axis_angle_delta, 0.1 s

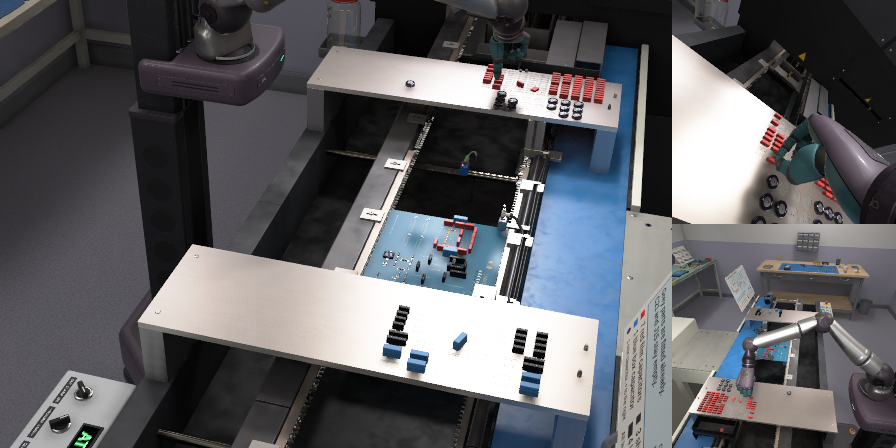R 650 100 285, 0 3 -100, 1 100 3, 0, tips 16 40 122, 17 53 123, 6 44 72, -10 40 64, -21 39 58. Base. Camera 823 -1840 1196, -22 79 -57, 96 27 1

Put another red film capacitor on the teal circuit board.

position: 0.0 -0.1 -0.5; gripper: 0.2; thumb: 0.0 -0.6 0.2; index: -0.1 0.6 0.3; middle: 0.0 0.0 0.1; ring: 0.0 0.0 0.2; little: 0.0 0.0 0.2
base: 0.0 0.0 0.0
